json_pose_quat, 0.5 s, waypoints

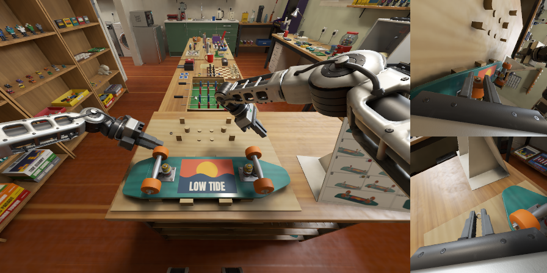R 502 -223 112, -23 -73 -64, -95 31 0, 12. L 453 172 92, 0 -82 -58, 0 -58 82, 22. Base. Head 0 45. Camera 121 0 472, 71 0 -71, 0 -100 0
{"right": {"position": [0.502, -0.223, 0.112], "rotation": [0.341, 0.533, -0.734, 0.249], "gripper": 0.012}, "left": {"position": [0.453, 0.172, 0.092], "rotation": [0.461, 0.888, 0.002, 0.000], "gripper": 0.022}, "base": [0.000, 0.000, 0.000], "head": [-0.002, 0.786]}

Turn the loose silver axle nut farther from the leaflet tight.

{"right": {"rotation": [0.340, 0.533, -0.734, 0.248], "gripper": 0.000}, "left": {"position": [0.452, 0.166, 0.105], "rotation": [0.215, 0.977, 0.000, -0.001], "gripper": 0.025}, "head": [-0.004, 0.784]}
